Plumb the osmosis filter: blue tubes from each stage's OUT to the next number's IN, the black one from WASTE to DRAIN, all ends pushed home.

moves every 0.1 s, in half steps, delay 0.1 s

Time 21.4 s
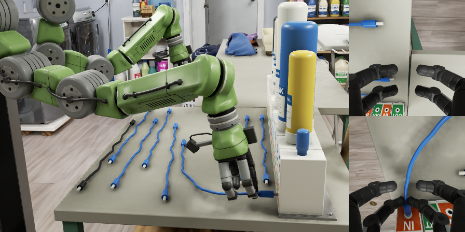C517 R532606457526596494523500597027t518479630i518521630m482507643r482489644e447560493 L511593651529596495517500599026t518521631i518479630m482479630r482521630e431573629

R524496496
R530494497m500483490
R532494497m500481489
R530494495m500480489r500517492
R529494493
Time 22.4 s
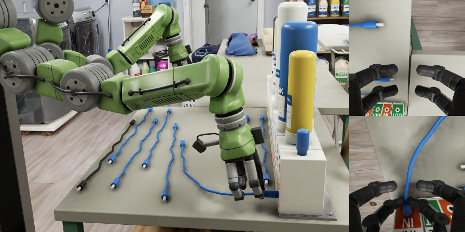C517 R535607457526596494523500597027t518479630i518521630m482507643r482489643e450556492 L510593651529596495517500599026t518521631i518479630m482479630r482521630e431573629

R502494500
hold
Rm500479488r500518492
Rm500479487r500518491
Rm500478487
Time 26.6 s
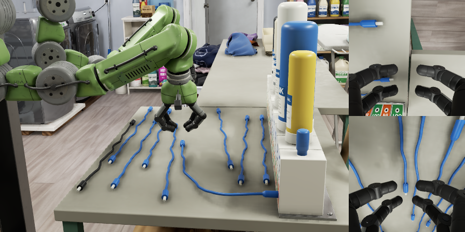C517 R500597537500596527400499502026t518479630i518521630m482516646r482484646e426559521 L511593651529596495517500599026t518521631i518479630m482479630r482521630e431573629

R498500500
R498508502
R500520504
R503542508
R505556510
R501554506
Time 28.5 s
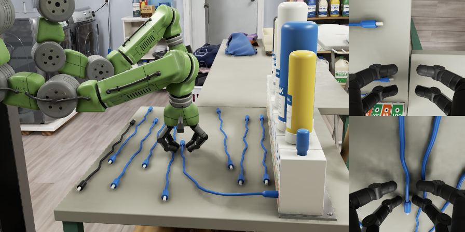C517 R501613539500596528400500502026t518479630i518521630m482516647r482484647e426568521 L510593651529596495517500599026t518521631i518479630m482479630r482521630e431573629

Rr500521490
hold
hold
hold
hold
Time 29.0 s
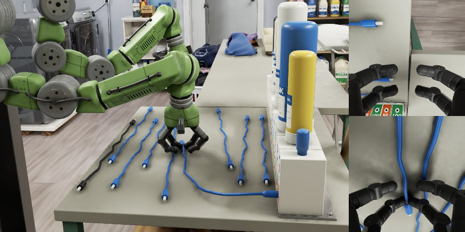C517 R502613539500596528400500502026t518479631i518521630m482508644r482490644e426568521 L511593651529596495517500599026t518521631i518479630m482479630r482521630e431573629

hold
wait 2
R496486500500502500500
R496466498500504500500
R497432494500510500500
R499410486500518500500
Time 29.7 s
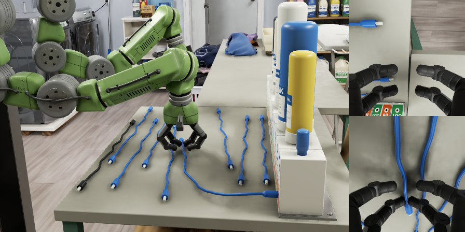C517 R501610539501596528400500504027t518479630i518521630m482508644r482490644e425567521 L511593651529596495517500599026t518521631i518479630m482479630r482521630e431573629

R504408461500534500500
R509424435500548500500
R514456416500556500500
R517486408500560500500
R519504406500560502500
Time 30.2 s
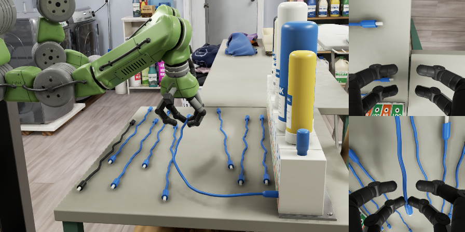C517 R504590527511596525408500538027t518479630i518521630m482508644r482490644e426560517 L511593651529596495517500599026t518521631i518479630m482479630r482521630e431573629

R521506407500560500500
R519506410500560500500
R519506410498560500500
R521506409498560500500
R523506411498560498500
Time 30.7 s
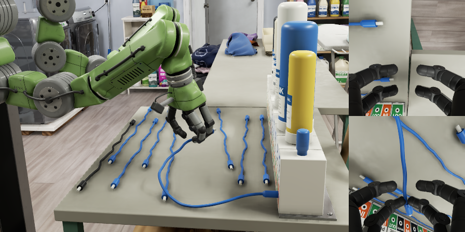C517 R510592501522596516443499582027t518479630i518521630m482508644r482490644e429564509 L511593651529596495517500599026t518521631i518479630m482479630r482521630e431573629

R525508413498560498500
R525508413498560500500
R530516419500558500500
R533528428500556498500
R535544452498546498500
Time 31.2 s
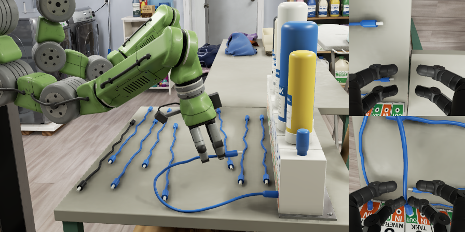C517 R518595477527596502495499600027t518479630i518521630m482508644r482490644e435565502 L511593651529596495517500599026t518521631i518479630m482479630r482521630e431573629

R536554476498532498500
R533544493498520498500
R526526497498510498500
R514510501
R502502502500500500500
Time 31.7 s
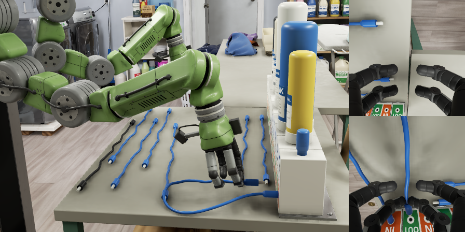C517 R527606469527596494523500597027t518479630i518521630m482508644r482490644e441567500 L511593651529596495517500599026t518521631i518479630m482479630r482521630e431573629

hold
hold
hold
hold
R500498500
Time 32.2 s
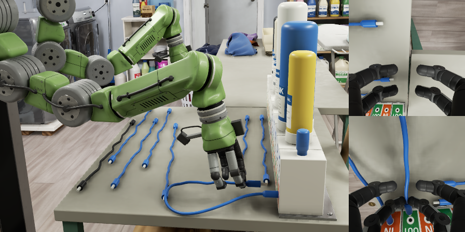C517 R528606470526596494523500597027t518479630i518521630m482508644r482490644e442566500 L511593651529596495517500599026t518521631i518479630m482479630r482521630e431573629

R504496500500502500500
R510494499500504502500
R516494500500504504500
R518492500500504502500
R514494499500504500500
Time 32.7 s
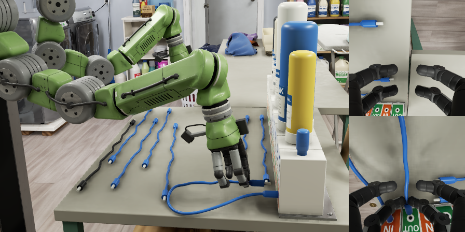C517 R530606469525597493525500597027t518479630i518521630m482508644r482490644e444564500 L511593651529596495517500599026t518521631i518479630m482479630r482521630e431573629

R508500499
R508502497
R508502497
R508500499
R510498499
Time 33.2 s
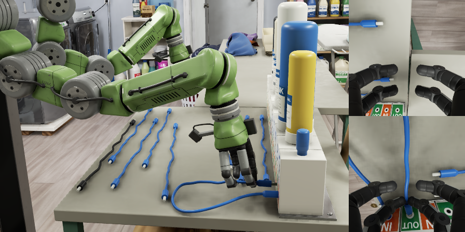C517 R534606469524597493527500596027t518479630i518521630m482508644r482490644e447562499 L511593651529596495517500599026t518521631i518479630m482479630r482521630e431573629

R508496497500500500500m500486493
Rm500485492
Rm500484491
Rm500484490
R504498500m500483490
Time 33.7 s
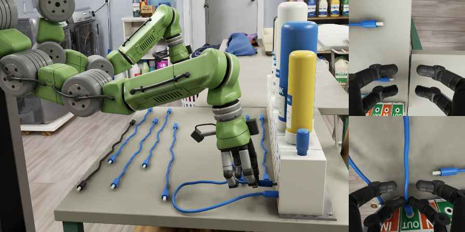C517 R534606469524597493527500596027t518479630i518521630m482508643r482490644e448560499 L510593651529596495517500599026t518521631i518479630m482479630r482521630e431573629

R512498499m500483490r500515493
R520496498m500483490
R524496496m500483489
R529496493r500515493
R533494493m500482489r500516492
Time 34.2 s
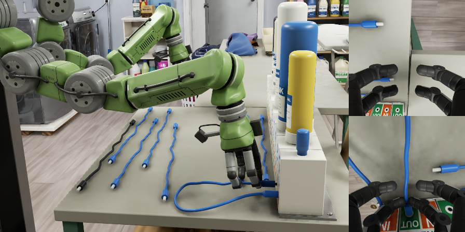C517 R537606469523597493528500596027t518479630i518521630m482508642r482490643e451559498 L510593651529596495517500598026t518521631i518479630m482479630r482521630e431573629

R532494495
R527492493
hold
R514494495
R506494495
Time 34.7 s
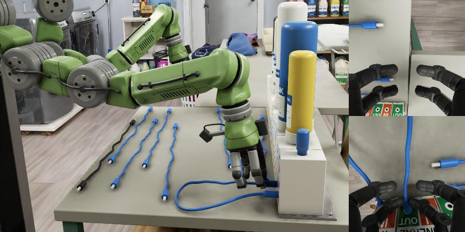C517 R539606469523597494528500596027t518479630i518521630m482508642r482488643e453556498 L510593651529595495517500598026t518521631i518479630m482479630r482521630e431573629

R500496496
R494496499
hold
R496496498
hold
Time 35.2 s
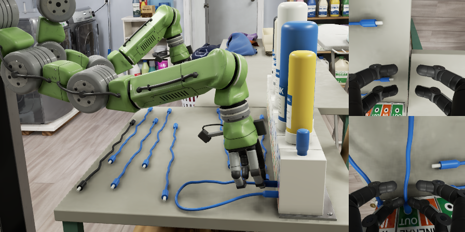C517 R538606469524597493527500596027t518479630i518521630m482508642r482488644e451558498 L511593651529596495517500599026t518521631i518479630m482479630r482521630e431573629

hold
Rm500502499r500498499
Rm500516500r500487499
Rm500515499r500487497
Rm500517501r500489500
Rm500502503r500500503
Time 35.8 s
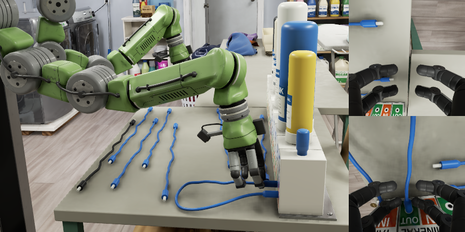C517 R538606468524597493527500596027t518479630i518521630m482519642r482480642e451558498 L511593651529596495517500599026t518521631i518479630m482479630r482521630e431573629

Rm500495504r500505504
Rm500492503r500507503
Rm500494502
Rm500496501r500503501
hold
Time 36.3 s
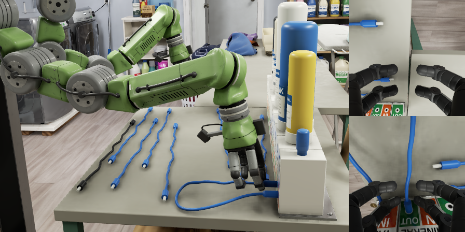C517 R538606468524597493527500596027t518479630i518521630m482519646r482482646e451558498 L511593651529596495517500599026t518521631i518479630m482479630r482521630e431573629

hold
hold
R494486503500504500500
R487472507500510500500
R477452514500524500500
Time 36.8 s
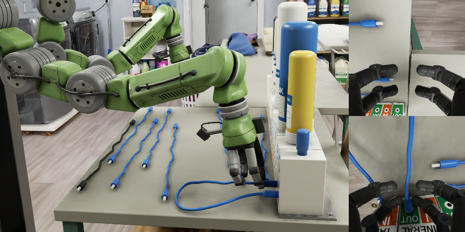C517 R537604469524597493529500596026t518479630i518521630m482516646r482484646e451558498 L511593651529596495517500599026t518521631i518479630m482479630r482521630e431573629

R474442525500536500500
R481456534500546500500
R490482541500554500500
R501496546500556500500
R503504546500556500500
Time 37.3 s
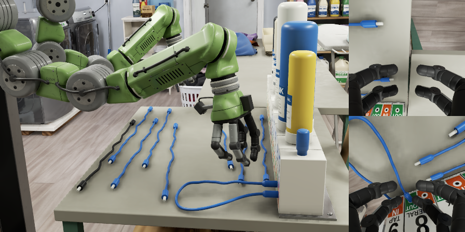C517 R533595477520597484564500577026t518479630i518521630m482516646r482484646e449559504 L511593651529596495517500599026t518521631i518479630m482479630r482521630e431573629

R504504544500556500500
R504502542498556500500
R504502542498556500500
R504502542500556498500
R504502540500556498500
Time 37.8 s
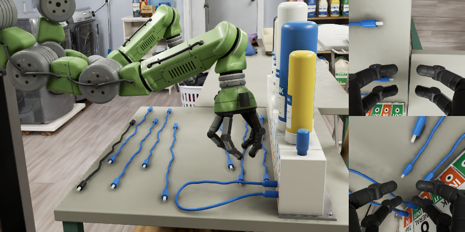C517 R535596488509596475594500534026t518479630i518521630m482516646r482484646e454557512 L511593651529596495517500599026t518521631i518479630m482479630r482521630e431573629

R504502538500556500500
R505502534500552500500
R505502528500544500500
R502502520498532500500
R499500512500520498500
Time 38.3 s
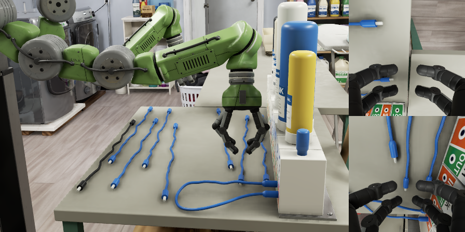C517 R536597498496596473599500488026t518479630i518521630m482516646r482484646e462550517 L511593651529596495517500599026t518521631i518479630m482479630r482521630e431573629

R496498504
R496498500500502500500
hold
hold
R498508498
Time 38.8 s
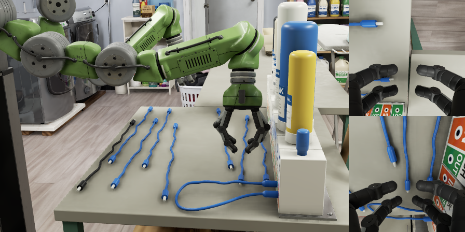C517 R536597499495596473598500481026t518479630i518521630m482516646r482484646e463548518 L511593651529596495517500599026t518521631i518479630m482479630r482521630e431573629

R498522498
R498540500e500522500
R498554502
R498554500
R500538500
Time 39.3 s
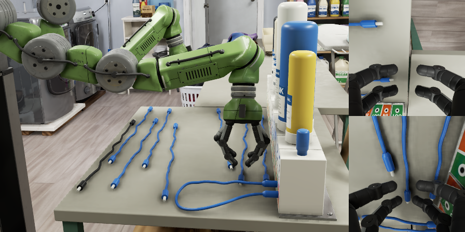C517 R537607499494596473598501481026t518479630i518521630m482516646r482484646e463552519 L511593651529596495517500599026t518521631i518479630m482479630r482521630e431574629

R496528498
R496520498
hold
hold
R496502500
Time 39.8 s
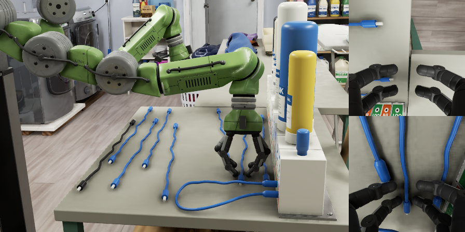C517 R537613499495596472598500481026t518479630i518521630m482516646r482484646e463553519 L511593651529596495517500599026t518521631i518479630m482479630r482521630e431574629

Rm500501501r500500501
Rm500490500r500510500
Rm500479490r500522490
Rm500480490r500520490
Rm500485491r500515491
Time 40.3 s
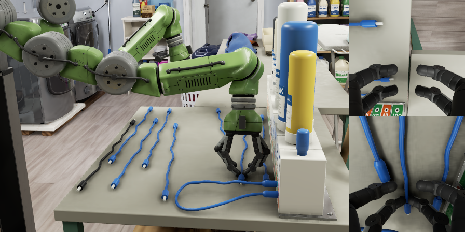C517 R537613499495596472598500481026t518479630i518521630m482509645r482491645e463553519 L511593651529596495517500599026t518521631i518479630m482479630r482521630e432574629

Rr500515492
Rm500484492
Rm500483491
hold
Rm500482491
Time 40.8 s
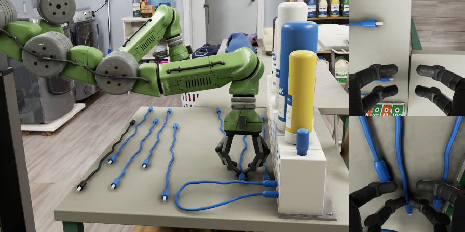C517 R537613499495596473598500482026t518479630i518521630m482509644r482491644e463553519 L511593651529596495517500599026t518521631i518479630m482479630r482521630e431574629

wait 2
R496488498m500481490
R496470500500496498500
R496442504500488498500
R494422517500478500500
R490434541500464500500
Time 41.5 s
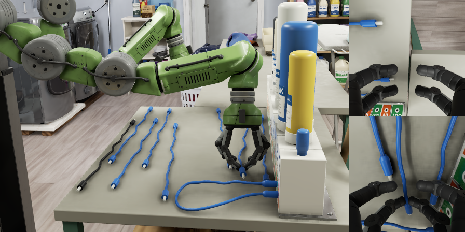C517 R537607499496596473599500486026t518479630i518521630m482509644r482491644e462554519 L511593651529596495517500599026t518521631i518479630m482479630r482521630e431574629

R488462564500450500500
R490486575500444502500
R490498579498444502500
R490502577500444500500
R492504575500444500500
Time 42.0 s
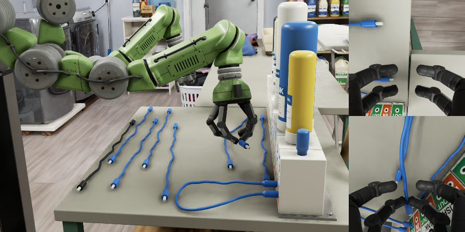C517 R535598516508596473596500529026t518479630i518521630m482509644r482491644e456559527 L511593651529596495517500599026t518521631i518479630m482479630r482521630e432574629

R491504573500444500500
R491504573500444500500
R493502573500444500500
R495504571502444502500
R497508567502446502500
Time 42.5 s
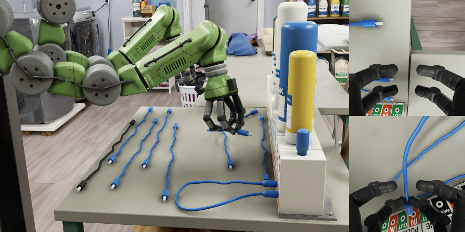C517 R534599537521596481567500574026t518479630i518521630m482509644r482491644e449564534 L511593651529596495517500599026t518521631i518479630m482479630r482521630e432574629

R504512558500448500500
R518524536500454498500
R529532513502462498500
R530526497502476500500
R525514491502490500500
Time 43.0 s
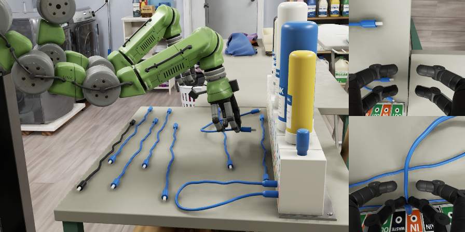C517 R537604550526596492528501596026t518479630i518521630m482509644r482491644e449566537 L511593651529596495517500599026t518521631i518479630m482479630r482521630e432574629

R515504492
hold
hold
hold
hold
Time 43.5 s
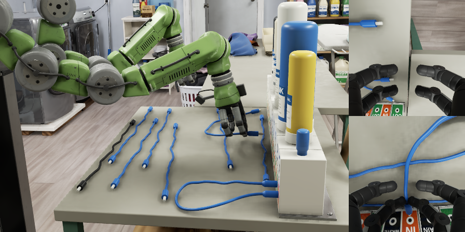C517 R541607549527596494523500597026t518479630i518521630m482509644r482491644e451564536 L511593651529596495517500599026t518521631i518479630m482479630r482521630e431574629

R504496498
R508494497500502500500
R512492497
R514492497500504500500
R514494497
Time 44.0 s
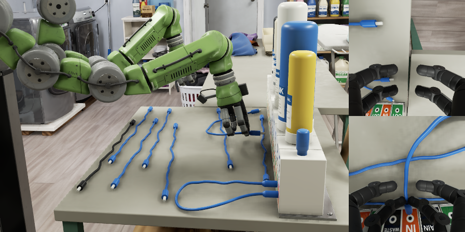C517 R543606549526596493524500597026t518479630i518521630m482509644r482491644e453562536 L511593651529596495517500599026t518521631i518479630m482479630r482521630e432574629

R510500497
R508502495
R506502495
R508500497
R508498497
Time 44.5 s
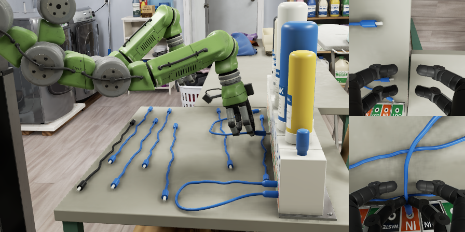C517 R547606548526596493526500597026t518479630i518521630m482509644r482491644e456559536 L511593651529596495517500599026t518521631i518479630m482479630r482521630e432574629

R504498496
Rr500516492
hold
hold
R510496497
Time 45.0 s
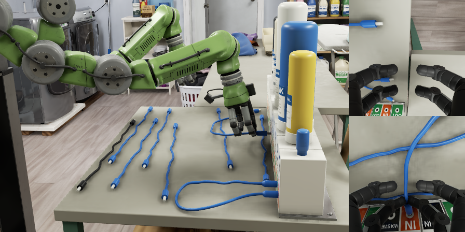C517 R548606548526596493526500597026t518479630i518521630m482509644r482491644e457558536 L511593651529596495517500599026t518521631i518479630m482479630r482521630e432574629

R518494496
R525494493
R527496491r500517492
R531492489
R533492489
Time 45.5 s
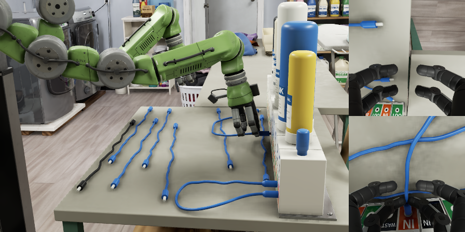C517 R550607548525597493526500597026t518479630i518521630m482508644r482490644e460554536 L510593651529596495517500599026t518521631i518479630m482479630r482521630e432574629

Rr500518492
hold
R515496490
R507496493
R499496494
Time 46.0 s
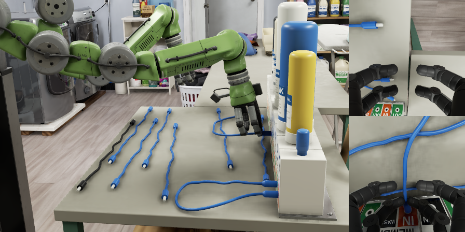C517 R552606548525596493526500596026t518479630i518521630m482507643r482489644e461551536 L510593651529595495517500599026t518521631i518479630m482479630r482521630e432574630

R493496495
R494496497
R496496496
hold
hold
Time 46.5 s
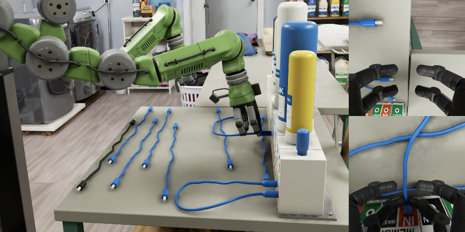C517 R551606548526596493526500597026t518479630i518521630m482508644r482490644e459555536 L511593651529596495517500599026t518521631i518479630m482479630r482521630e432574629

Rm500501499r500498499
Rm500513499r500486499
Rm500512497r500487497
Rm500513497r500488499
Rm500503502r500499502
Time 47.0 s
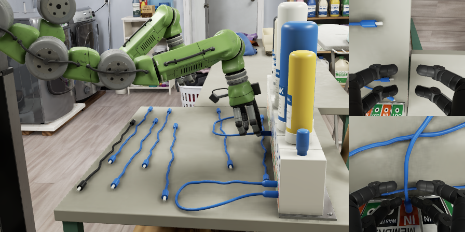C517 R551606548526596493526500597026t518479630i518521630m482516642r482481643e459555536 L511593651529596495517500599026t518521631i518479630m482479630r482521630e432574629

Rm500498504r500505503
Rm500494504r500506503
Rm500496503r500505502
hold
Rm500499501
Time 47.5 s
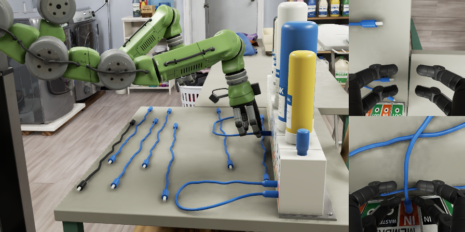C517 R551606548526596493526500597027t518479630i518521630m482517646r482482646e459555536 L511593651529596495517500599026t518521631i518479630m482479630r482521630e431574629

hold
hold
R492484501 L509498491500496500500
R482468500 L522500480500488500500
R462450486500498500500 L543502463500478500500
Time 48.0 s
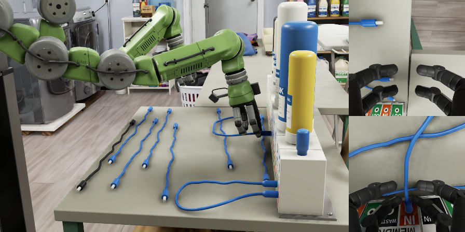C517 R551605548526596493526500597026t518479630i518521630m482516647r482483647e459555536 L512593650529596495516500599026t518521631i518479630m482479630r482521630e432573629

R442440468500496500500 L565504449500468500500
R429454435 L582504437502462500500
R422480407500498500500 L591506430502458500500
R421494393 L595506426500456500500
R423496393498498502500 L593506428500456500500
